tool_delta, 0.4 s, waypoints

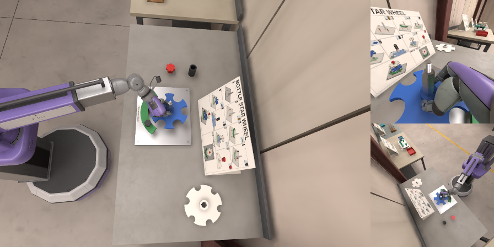R 33 963 401, 55 81 20, 32 1 -95, 21, tips 15 14 123, 15 66 123, 7 33 70, -8 28 65, -17 31 57. Base. Camera 1054, 11 94 33, 99 -12 0

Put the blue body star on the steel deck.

R488500516500500500491t499500500i499500500m500500500r500500501l500500501 B500500500
